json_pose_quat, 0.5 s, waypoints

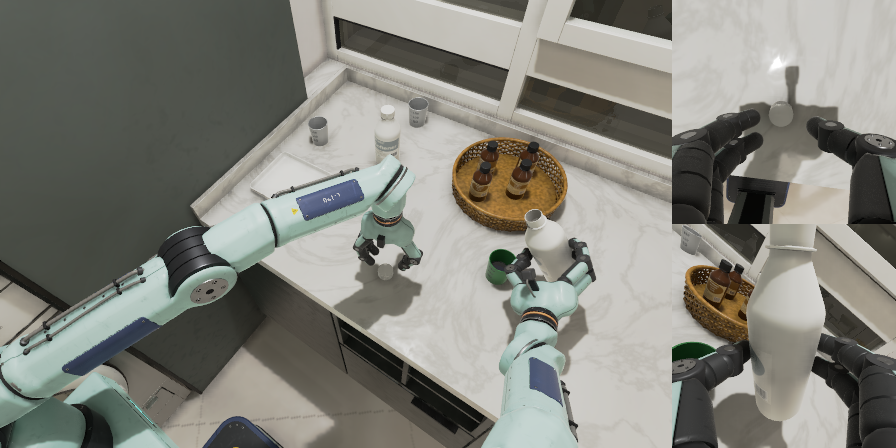R 913 -369 153, 96 17 -23, 27 -80 53, 66, tips 0 -47 176, 15 43 178, -15 42 178. L 752 -69 75, 0 0 -100, 22 -97 0, 52, tips 0 38 177, 15 -37 178, -15 -37 178. Camera 336 -329 934, 41 40 -82, 60 -80 -10
{"right": {"position": [0.913, -0.369, 0.153], "rotation": [0.125, 0.729, 0.289, 0.608], "gripper": 0.066, "thumb": [0.000, -0.047, 0.176], "index": [0.015, 0.043, 0.178], "middle": [-0.015, 0.042, 0.178]}, "left": {"position": [0.752, -0.069, 0.075], "rotation": [0.002, 0.994, 0.113, 0.002], "gripper": 0.052, "thumb": [0.000, 0.038, 0.177], "index": [0.015, -0.037, 0.178], "middle": [-0.015, -0.037, 0.178]}}

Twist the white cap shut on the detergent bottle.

{"right": {"rotation": [0.126, 0.729, 0.289, 0.608], "gripper": 0.052, "thumb": [0.000, -0.023, 0.171], "index": [0.015, 0.023, 0.174], "middle": [-0.015, 0.023, 0.174]}, "left": {"position": [0.751, -0.068, 0.030], "rotation": [-0.001, 0.994, 0.113, -0.001], "gripper": 0.038, "thumb": [0.000, 0.030, 0.177], "index": [0.015, -0.029, 0.178], "middle": [-0.015, -0.029, 0.178]}}
